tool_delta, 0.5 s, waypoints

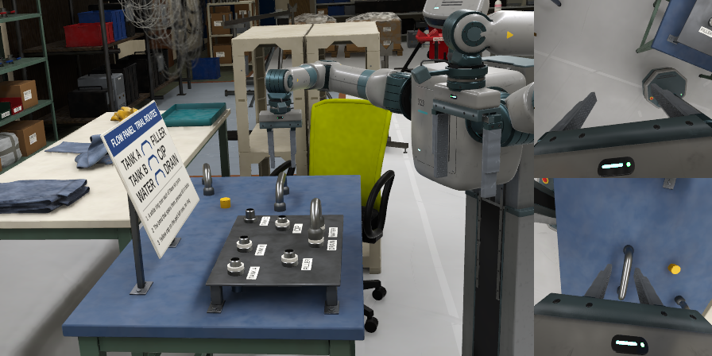R 21 582 2161, 1 100 2, -100 1 9, 52. L 330 375 1221, 0 100 0, -36 0 93, 128. Base. Camera 725, -1 28 96, 100 5 0

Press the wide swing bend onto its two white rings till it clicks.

R442515528500502499500 L500500500500500500500 B500500500
